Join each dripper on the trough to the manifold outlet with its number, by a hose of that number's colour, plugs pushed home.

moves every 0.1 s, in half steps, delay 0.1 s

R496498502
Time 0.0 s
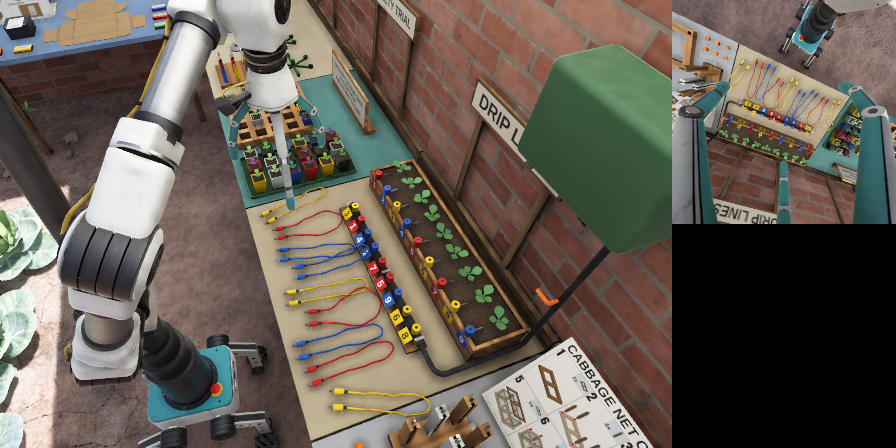C552 R470633387500600500478500598175t500404700i583548700m417548700e425604320

B500503500
B499512499
B499526497
B499539495
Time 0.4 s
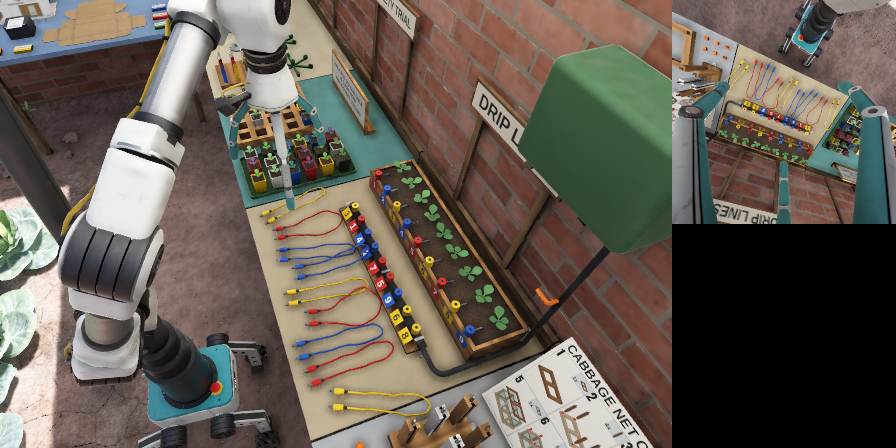C552 R469633390500600501479499598175t500404700i583548700m417548700e424604325

B498551494
B497559494
B497565493
B498567492
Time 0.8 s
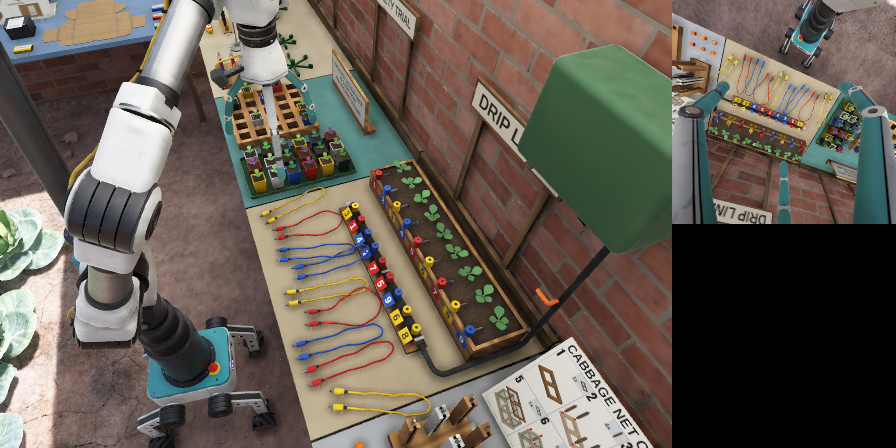C552 R463633412500600500480500598175t500404700i583548700m417548700e417604348

B498567492
B497565493
B497561494
B498554494
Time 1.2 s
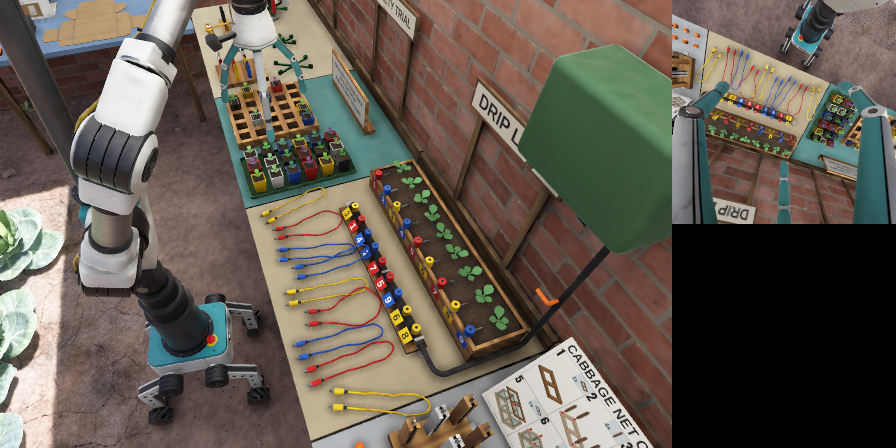C552 R456633438500600500482500598175t500404700i583548700m417548700e410604371

B499545495
B499534496
B499521498
B499509499
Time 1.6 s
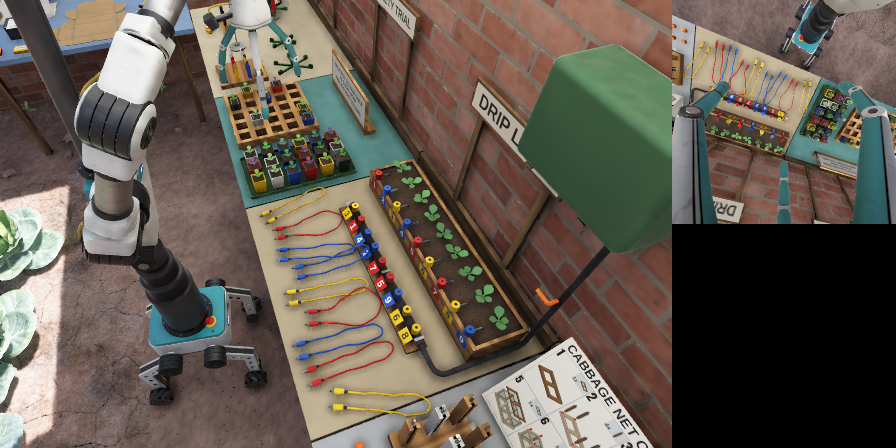C552 R454633450500600500483500599175t500404700i583548700m417548700e406604383

hold
hold
hold
hold
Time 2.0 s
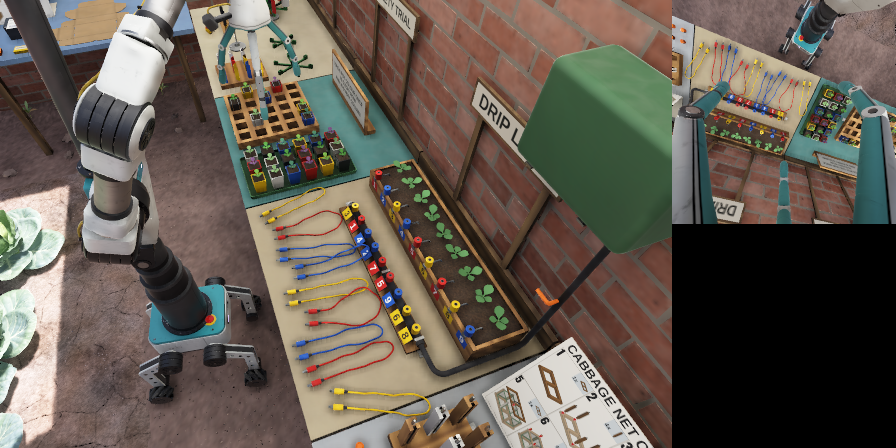C552 R454633447500600501483499599175t500404700i583548700m417548700e406604383

hold
hold
hold
hold
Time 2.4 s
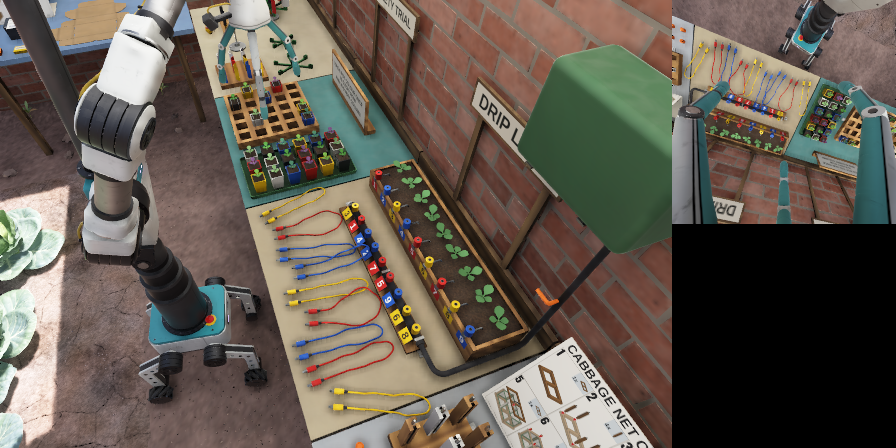C552 R454633449500600500483500599175t500404700i583548700m417548700e406604384

hold
hold
R496494502
R494484503e496488500
R492468503e492472503
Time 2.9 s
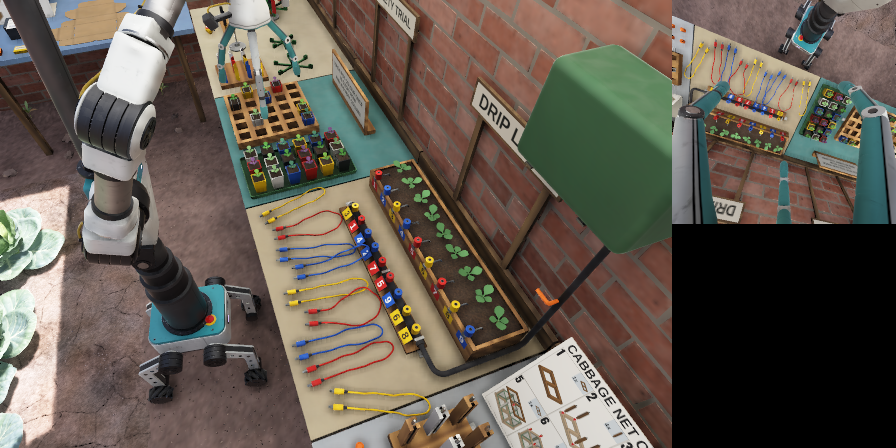C552 R454633448500600500483500599175t500404700i583548700m417548700e406604385

R490450501500500498500e486454503
R490436501e487446509
R494428503e488444515
R498428502e486442520
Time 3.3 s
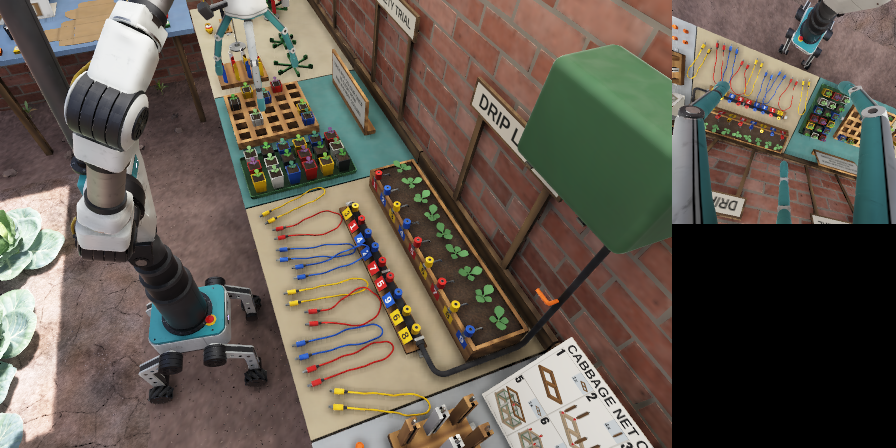C552 R453625448500600500483500599175t500404700i583548700m417548700e403596386

R498434502e488442517
R498440502e493444509
R496442502e495444507
R498442502e495444507
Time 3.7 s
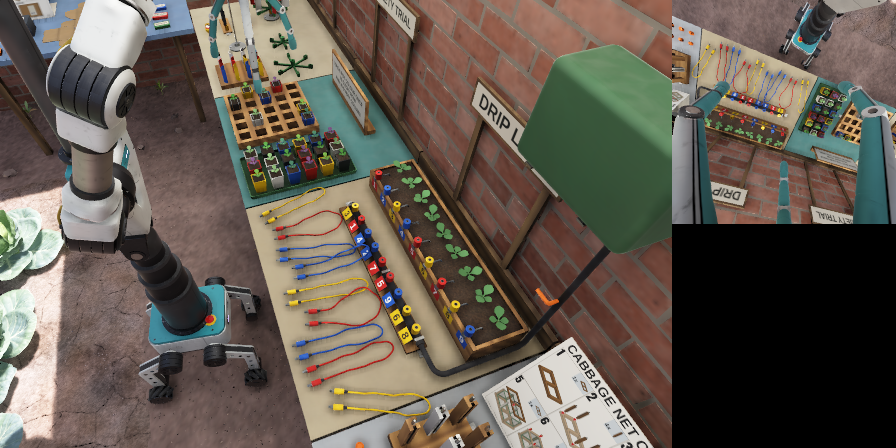C552 R453615448500600500483500599175t500404700i583548700m417548700e401588388

R500442502e493444509
R498444504e498446504
R498442504e495444507
R498444504e500446502
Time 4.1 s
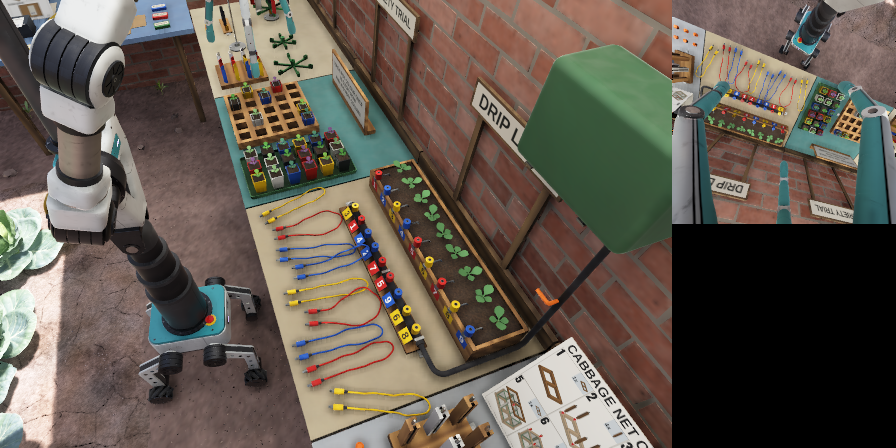C552 R453607448500600500483500599175t500404700i583548700m417548700e400579389

R500442502e495442509
R498444502e499444506
R498444502e498446504
R498450502500500500500e504448498
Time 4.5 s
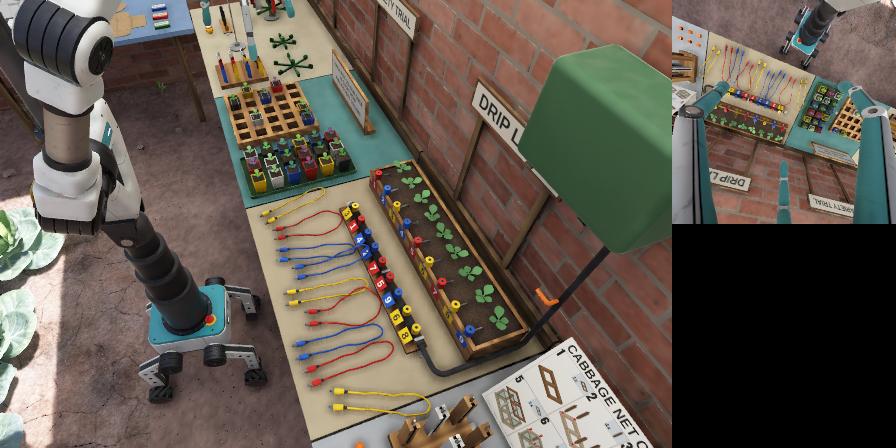C552 R453598448500600500483500599175t500404700i583548700m417548700e399570391

R498460502e505448489
R500474502e505464489
Re503480494
hold
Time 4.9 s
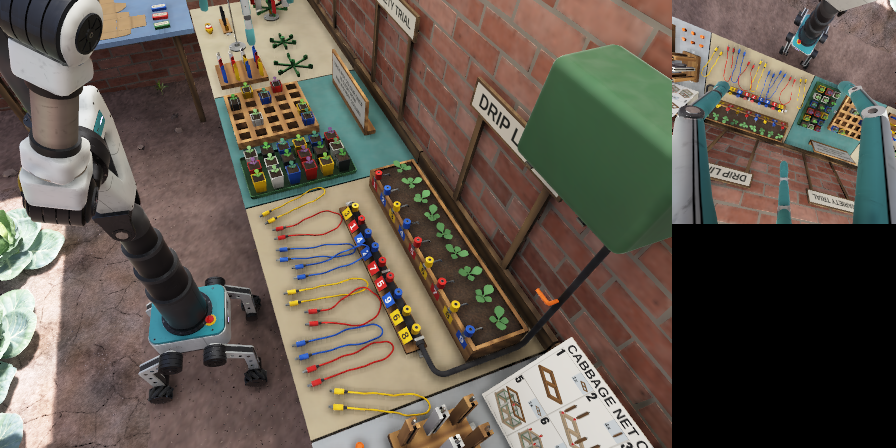C552 R454592448500600500483500599175t500404700i583548700m417548700e399564389

hold
hold
R494496503500500500500
hold
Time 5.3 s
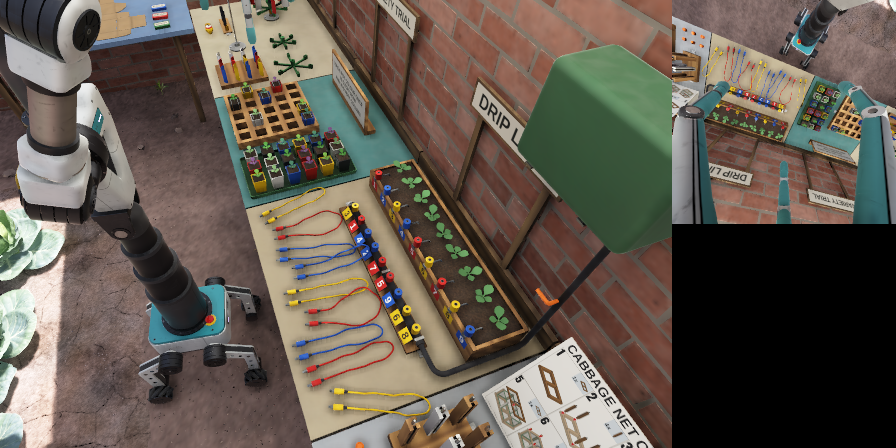C552 R454592448500600500483500599175t500404700i583548700m417548700e399564390

R496498502t500502500i499499500m501499500
R510514499499494492500t500507500i494497500m506497500e513504474
R528534495500488484500t500512500i490494500m510494500e519508448
R549558489501480472500t500511500i490495500m510495500e520512418
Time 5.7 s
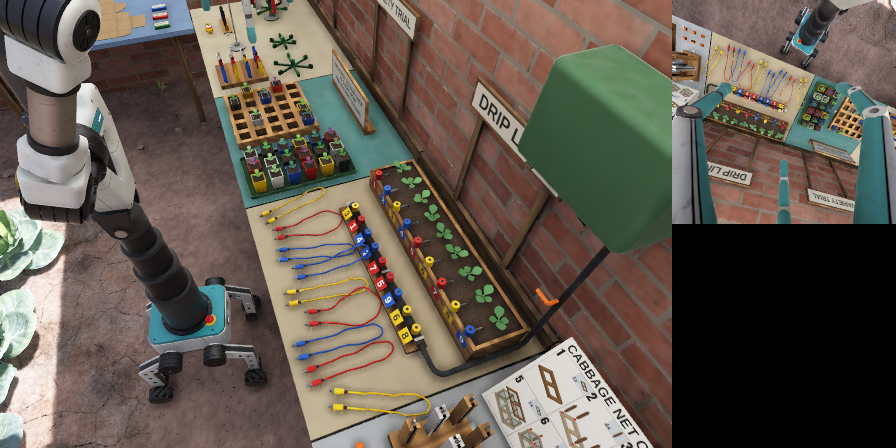C552 R455594448503600500481501598163t500412700i576544700m424544700e400564387

R565574483504474463500t500511500i491495500m509495500e529522394
R573586482508472457500t500511500i491495500m509495500e530530380
R577592486511470455500t500511500i491494500m509494500
R579596490515472454500t500511500i491494500m509494500e541556371
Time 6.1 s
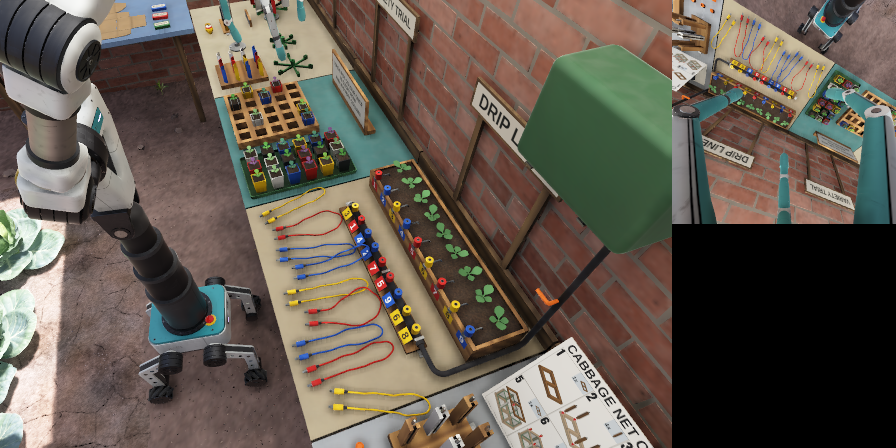C552 R468606446522597505468503595133t500428700i564537700m436537700e404568371

R578598494520472456500t500511500i491494500m509494500e543566371
R576600498526474457500t500511500i490495500m510495500
R577602502530476459500t500511500i490495500m510495500
R573604507536480464500t500511500i490495500m510495500
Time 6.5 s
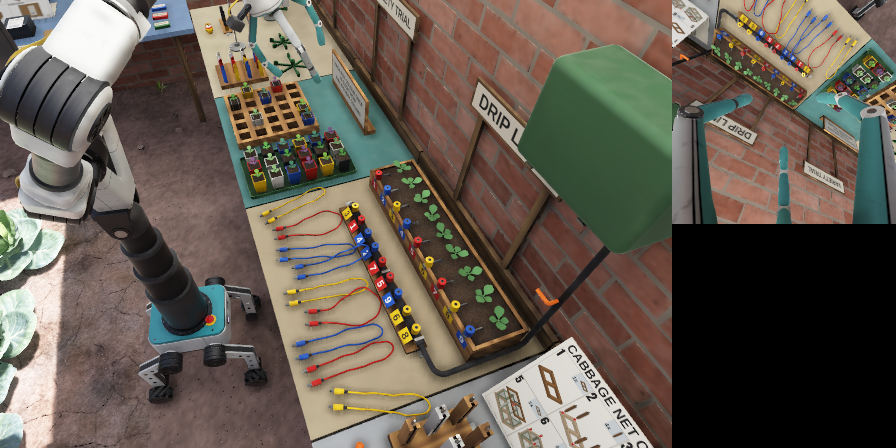C552 R482621446542588520456501590103t500443700i551530700m449530700e411578352

R572604513541482468500t500511500i490494500m510494500e531594390
R568602517546484475500t500512500i490494500m510494500e530602398
R566602517550486481500t500512500i490494500m510494500e531608408
R560600518553488488500t500512500i490494500m510494500e532614416
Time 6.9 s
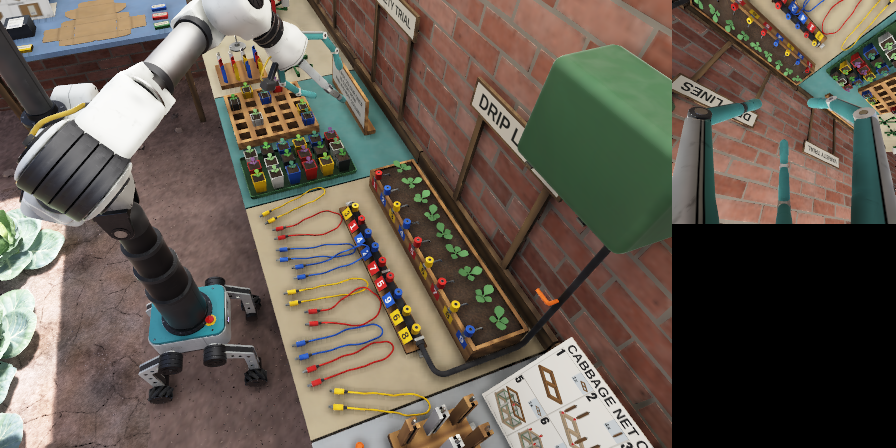C552 R495637449552574542448488584073t500459700i538522700m462522700e416592337

R556598518556492494500t500512500i489494500m511494500
R552596517556496500500t500513500i489494500m511494500
R548596513555498506500t500506500i489494500m511494500
R545594507554502513500t500505500i495497500m505497500
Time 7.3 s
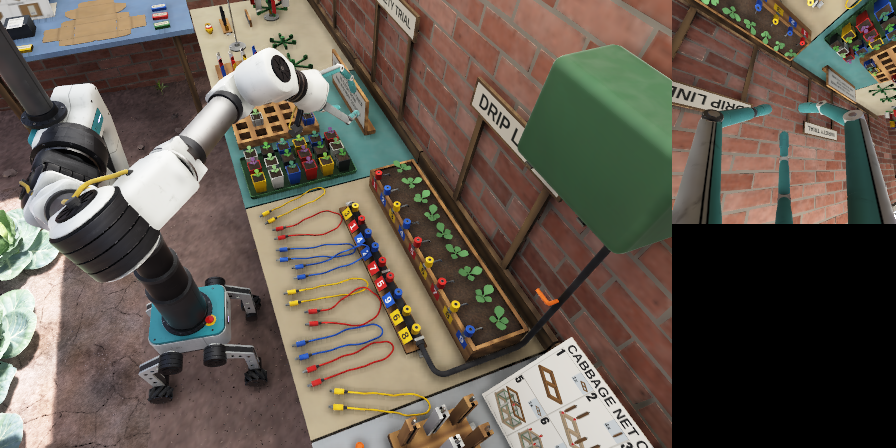C552 R504651453551558563445465576041t500474700i524514700m476514700e421609327

R541592504552506517500t500503499i498499499m502499499
R536590498550512519500t500509498i492495497m508495497
R530588497549516523500t500501500i499499500m502499500
R523586492545520524500t500497501i501500501m499500501
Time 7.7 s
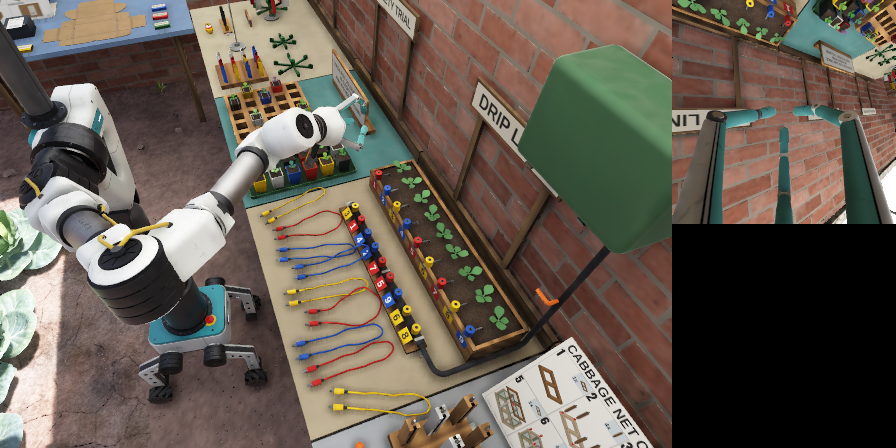C552 R510664454549545575454441566027t500481699i517510698m483510698e426628322

R519582488541526526500t500496501
R514578484537530526500
R512572483533534529500
R510566479531536527500
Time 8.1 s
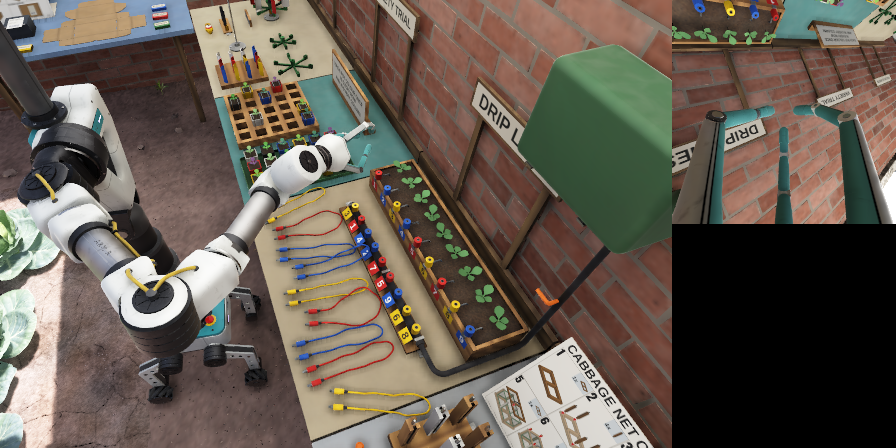C552 R513676451554537576473423557033t500477700i520511699m480511699e426649319

R506560479529540527500
R502558480527542525500
R500554480525544526500
R498550480523544526500e490566505
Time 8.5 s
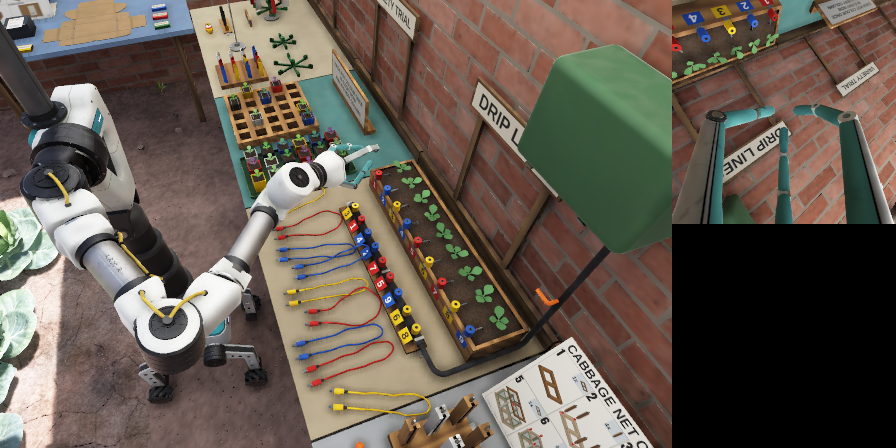C552 R515686447564535568496413549033t500477700i520511699m480511699e425664319

R498546480521544524500e495554509
R494544481521544524500
R492542481521546524500
R492540479521546524500
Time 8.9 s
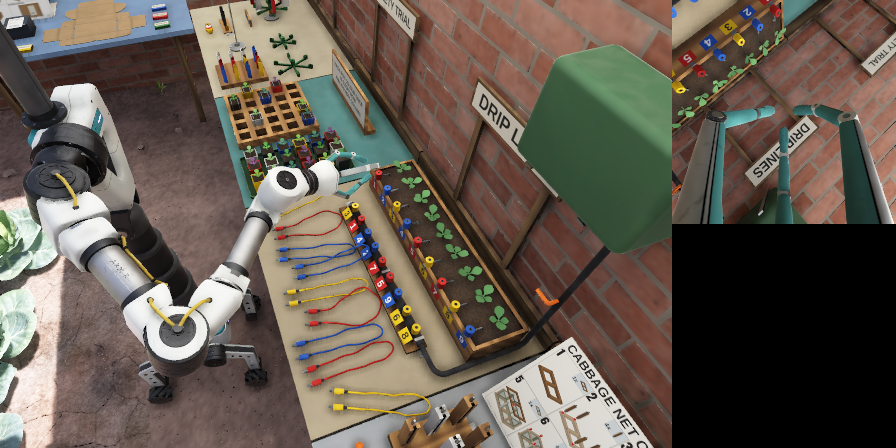C552 R516693443574538556519409537033t500477700i520511699m480511699e425672321

R492540479519546524500
R490538477516546522500
R486538477516546522500
R485536475517546524500
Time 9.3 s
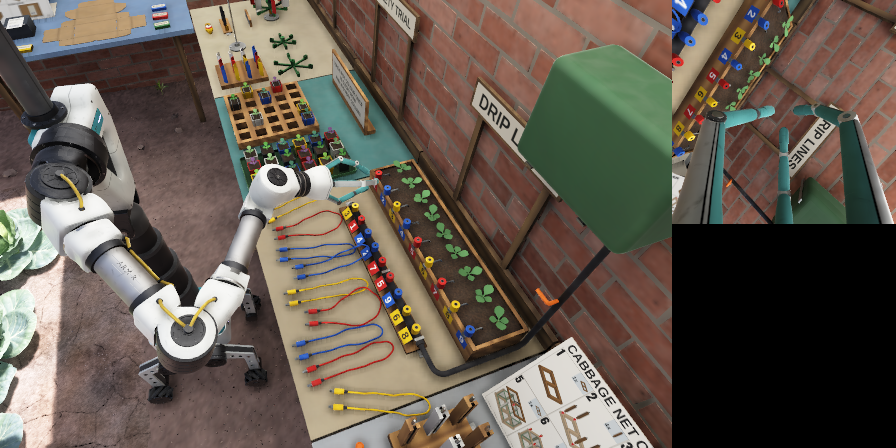C552 R515700438580543541537410522033t500477700i520511699m480511699e426679325

R485536475517546524500e513524527
R485534473517546524500e515518529
R483536474517546524500
R483536472515546527500
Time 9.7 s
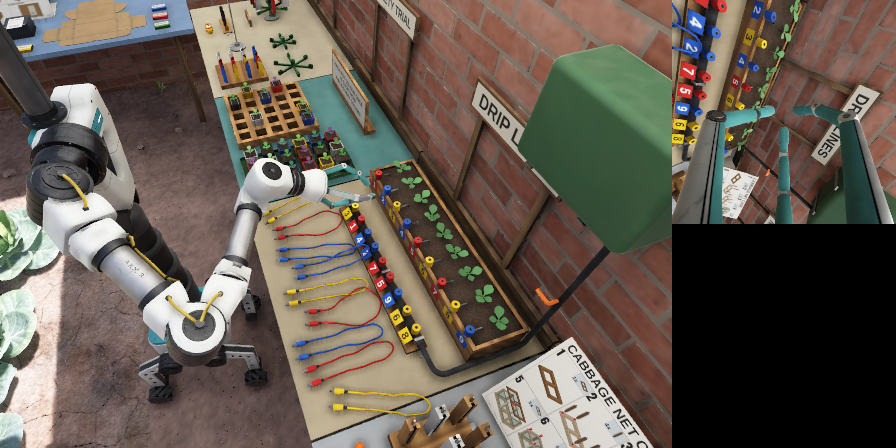C552 R513706433582551525552415502033t500477700i520511699m480511699e428682329

R483536472515546529500
R483532470515546529500
R479534470515546529500
R479534468515546529500
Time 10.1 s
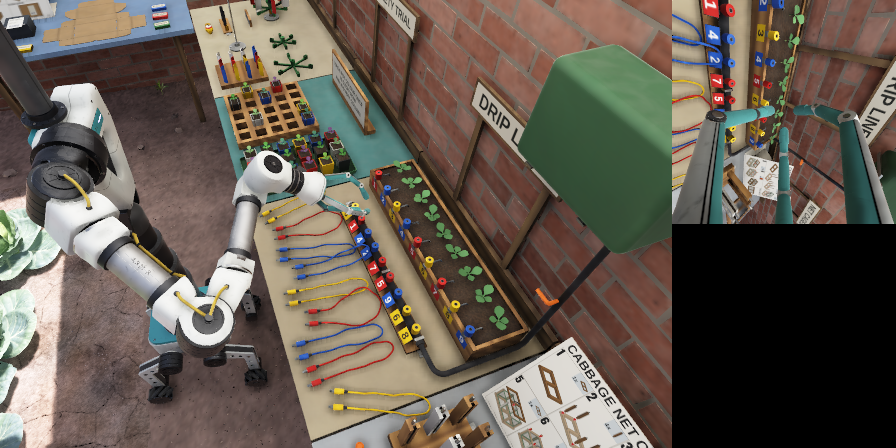C552 R511713427578561511562424482033t500477700i520511699m480511699e430686334

R478536466515544529500e508510517
R478536466515544529500e509498511
R476536466515542531500e507496507
R476538464515542531500e505498506
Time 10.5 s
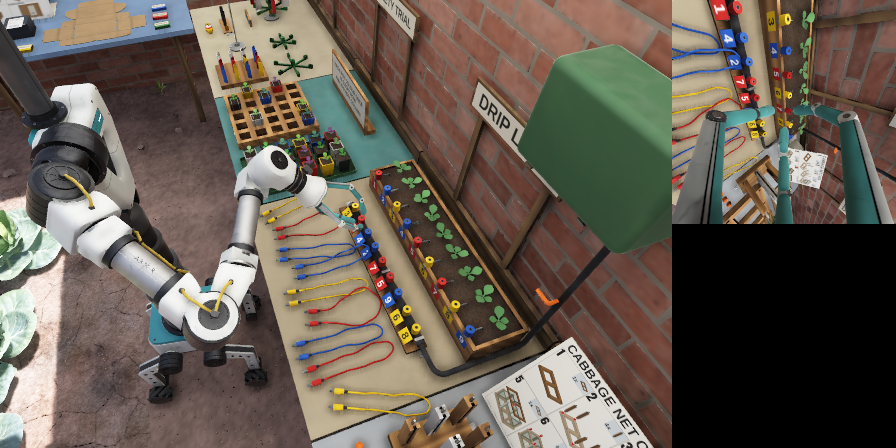C552 R507719421569572499566436461033t500477700i520511699m480511699e432687337

R476542462513542533500e500504504
R476544460513542533500
R474544462513542533500
R472546463513542533500
